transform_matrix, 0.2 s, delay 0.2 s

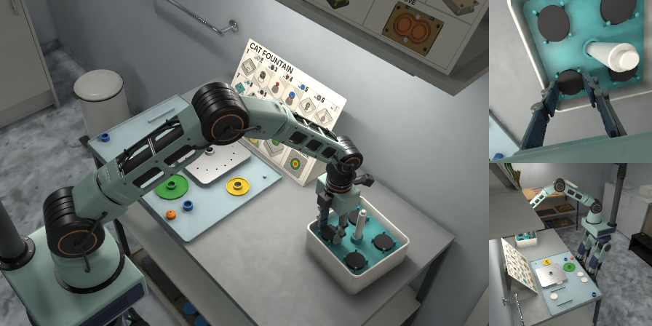R 584 -225 89, 0 0 -100, -13 -99 0, 47. Base. Camera -137 -694 1205, 46 52 -72, 74 -67 -1
matrix: 0.991 -0.132 0.001 0.584 -0.132 -0.991 -0.002 -0.225 0.002 0.002 -1.000 0.089; gripper: 0.047
base: 0.000 0.000 0.000

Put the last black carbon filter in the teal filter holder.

matrix: 0.991 -0.132 0.002 0.584 -0.132 -0.991 -0.002 -0.225 0.002 0.002 -1.000 0.083; gripper: 0.038
